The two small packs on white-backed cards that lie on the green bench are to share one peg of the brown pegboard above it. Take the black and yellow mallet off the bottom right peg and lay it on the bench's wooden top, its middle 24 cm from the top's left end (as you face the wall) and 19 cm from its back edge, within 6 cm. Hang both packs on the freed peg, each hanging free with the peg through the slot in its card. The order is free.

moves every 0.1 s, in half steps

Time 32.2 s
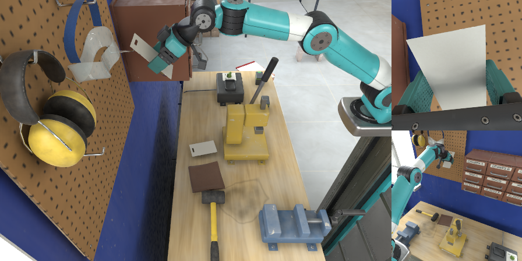C546 R467609425426567502498500400073e580591426

hold
R500502500
R500504502
R498508502498500500500
R496510502
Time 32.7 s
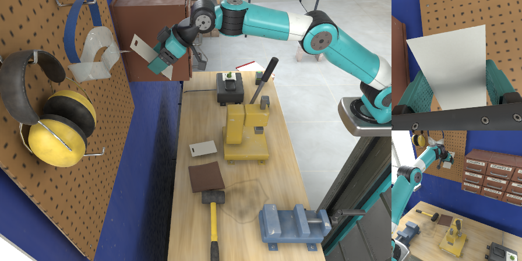C546 R467610425426567501498500400073e581591426

R494510501
R494510499
R496510500
R496510500
R496510500
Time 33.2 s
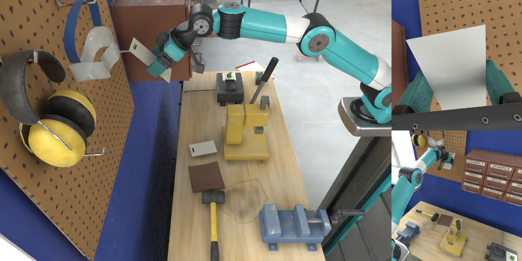C546 R465613425426567501498499400073e579593426

R496508500
hold
hold
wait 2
R496504500501500506500
R490510501501500512500
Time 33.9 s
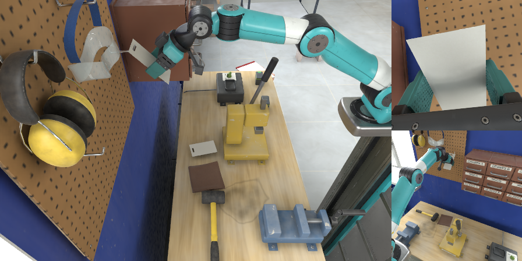C546 R464614425425566502498500400073e579593426

R488514501500500518500
R484514500500500522500
R482510500500500524500
R478512500499500526500
R476508500501500530500
